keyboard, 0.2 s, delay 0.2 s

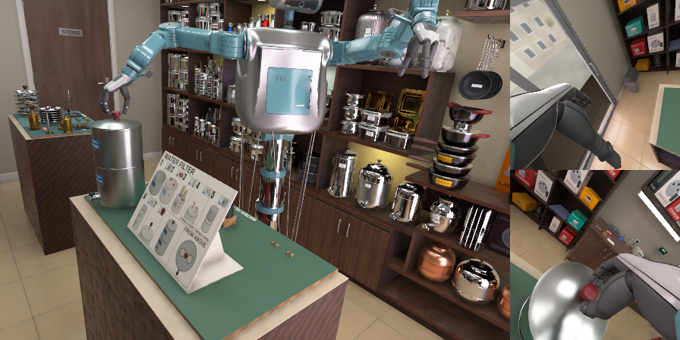R -504 250 1248, 0 100 0, -81 0 -58, 40, tips 15 19 124, 24 74 125, 7 74 125. L 429 24 932, -18 98 -5, -10 3 99, 72, tips 15 13 123, 15 -106 124, 6 -44 75. Base. Camera 632, 2 34 94, 100 -7 0

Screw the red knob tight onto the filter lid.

R> a1 w1 x1
